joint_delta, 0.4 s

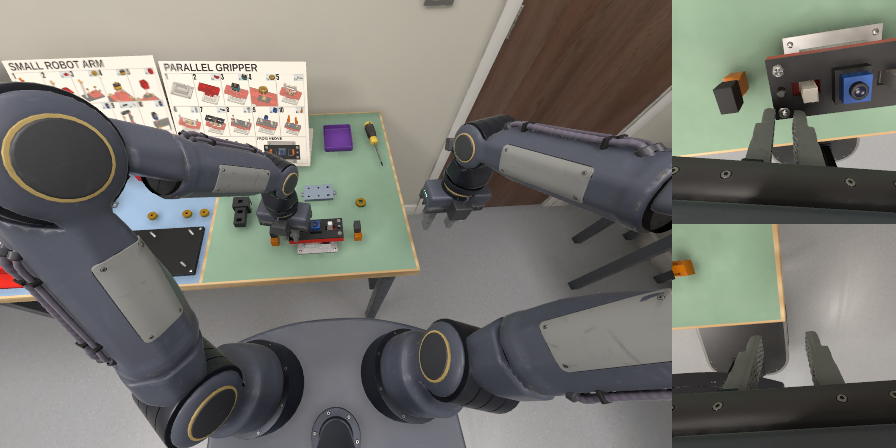R joints 13 1 16 119 -23 63 14, 337 -249 172, 0 0 -100, 0 -100 0, 40. L joints -34 31 -13 115 -18 44 23, 380 84 79, 0 0 -100, -23 -97 0, 16. Torso joints 432. Base. Head -4 58. Camera 40 -6 671, 53 -4 -85, -7 -100 0

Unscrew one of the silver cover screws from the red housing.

L603493616497423520089500
